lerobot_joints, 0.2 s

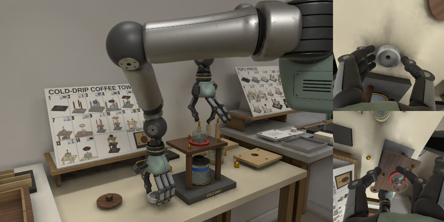R joints 115 17 -113 115 -66 15 7, 439 -44 242, 0 0 -100, -100 0 0, 33, tips 0 -26 145, 23 99 132, 0 25 146, -23 101 131. L joints 89 35 -124 101 -56 -7 -38, 476 207 24, 0 0 -100, 98 -21 0, 60, tips 0 40 145, 23 -38 146, 0 -38 147, -23 -38 146. Torso joints 806. Base. Camera -13 815 466, 58 -79 -20, -81 -59 -1
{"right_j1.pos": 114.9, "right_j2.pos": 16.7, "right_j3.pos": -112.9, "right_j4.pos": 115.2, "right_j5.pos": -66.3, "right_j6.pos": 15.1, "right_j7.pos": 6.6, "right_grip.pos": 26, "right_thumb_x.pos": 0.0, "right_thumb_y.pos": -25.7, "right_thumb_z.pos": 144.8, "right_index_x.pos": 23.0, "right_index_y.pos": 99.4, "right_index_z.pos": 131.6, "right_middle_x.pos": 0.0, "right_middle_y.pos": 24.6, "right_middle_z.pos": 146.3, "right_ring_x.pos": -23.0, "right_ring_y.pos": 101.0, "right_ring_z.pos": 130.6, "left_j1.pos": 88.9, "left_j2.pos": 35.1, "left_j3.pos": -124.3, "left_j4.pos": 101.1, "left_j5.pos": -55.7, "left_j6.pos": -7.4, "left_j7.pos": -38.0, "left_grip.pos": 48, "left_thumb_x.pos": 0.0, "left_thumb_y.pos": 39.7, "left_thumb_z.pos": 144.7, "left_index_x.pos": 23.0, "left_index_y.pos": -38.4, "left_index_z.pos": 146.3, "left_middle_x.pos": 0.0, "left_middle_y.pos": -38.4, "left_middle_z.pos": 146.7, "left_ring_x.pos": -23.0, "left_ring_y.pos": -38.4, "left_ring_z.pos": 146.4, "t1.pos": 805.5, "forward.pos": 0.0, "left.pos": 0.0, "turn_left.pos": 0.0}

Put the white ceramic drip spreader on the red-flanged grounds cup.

{"right_j1.pos": 115.2, "right_j2.pos": 23.0, "right_j3.pos": -116.4, "right_j4.pos": 115.4, "right_j5.pos": -66.0, "right_j6.pos": 14.1, "right_j7.pos": -1.8, "right_grip.pos": 27, "right_thumb_x.pos": 0.0, "right_thumb_y.pos": -27.0, "right_thumb_z.pos": 144.7, "right_index_x.pos": 23.0, "right_index_y.pos": 102.7, "right_index_z.pos": 129.3, "right_middle_x.pos": 0.0, "right_middle_y.pos": 25.6, "right_middle_z.pos": 146.2, "right_ring_x.pos": -23.0, "right_ring_y.pos": 102.0, "right_ring_z.pos": 129.8, "left_j1.pos": 88.7, "left_j2.pos": 35.2, "left_j3.pos": -124.4, "left_j4.pos": 101.2, "left_j5.pos": -55.4, "left_j6.pos": -7.7, "left_j7.pos": -37.9, "left_grip.pos": 33, "left_thumb_x.pos": 0.0, "left_thumb_y.pos": 29.1, "left_thumb_z.pos": 144.7, "left_index_x.pos": 23.0, "left_index_y.pos": -27.9, "left_index_z.pos": 146.3, "left_middle_x.pos": 0.0, "left_middle_y.pos": -27.7, "left_middle_z.pos": 146.7, "left_ring_x.pos": -23.0, "left_ring_y.pos": -27.8, "left_ring_z.pos": 146.4, "t1.pos": 806.1, "forward.pos": 0.0, "left.pos": 0.2, "turn_left.pos": 0.0}
